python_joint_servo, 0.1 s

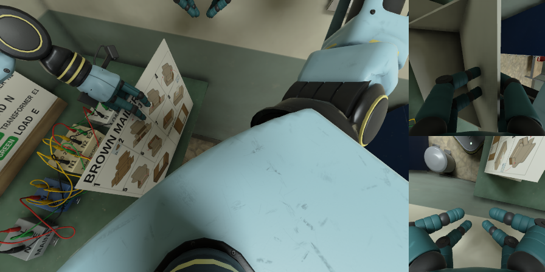R joints -40 119 53 99 112 -95 -17, 458 -336 329, 0 0 -100, 68 74 0, 33, tips 19 -24 109, 19 24 109, -19 17 131, -19 -17 131. L joints 93 22 -88 95 120 -78 100, 375 -51 246, -36 -36 -86, -77 -40 49, 0, tips 19 11 131, 19 0 127, -19 3 123, -19 13 133. Torso joints 771. Base. Head -40 68. Camera 98 -39 595, 29 -24 -93, -64 -76 0
right.servo_j([-0.699, 2.070, 0.921, 1.720, 1.962, -1.654, -0.293])
right.gripper.move(0.033)
right.move_thumb(0.019, -0.024, 0.109)
right.move_index(0.019, 0.024, 0.109)
right.move_middle(-0.019, 0.017, 0.131)
right.move_ring(-0.019, -0.017, 0.131)
left.servo_j([1.617, 0.386, -1.539, 1.657, 2.092, -1.365, 1.749])
left.gripper.move(0.000)
left.move_thumb(0.019, 0.011, 0.131)
left.move_index(0.019, 0.000, 0.127)
left.move_middle(-0.019, 0.003, 0.123)
left.move_ring(-0.019, 0.013, 0.133)
torso.move(0.771)
base.move(0.000, 0.000, 0.000)
head.move(-0.700, 1.180)

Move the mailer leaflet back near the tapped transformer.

right.servo_j([-0.700, 2.071, 0.920, 1.719, 1.962, -1.654, -0.293])
left.servo_j([1.547, 0.407, -1.524, 1.556, 2.140, -1.400, 1.628])
left.gripper.move(0.001)
left.move_thumb(0.018, -0.020, 0.112)
left.move_index(0.019, 0.030, 0.100)
left.move_middle(-0.019, 0.035, 0.087)
left.move_ring(-0.020, -0.030, 0.102)
